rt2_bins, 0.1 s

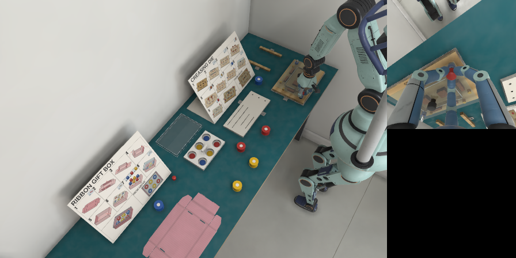R 297 -86 59, 1 -1 -100, 88 47 1, 12, tips 0 -14 146, 11 7 146, -14 8 146. Base. Camera 45 1079 1443, 37 -40 -84, -81 -59 -8

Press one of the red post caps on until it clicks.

0 128 128 127 128 128 128 255 128 128 128 128 130 128 128 128 128 128 128 128
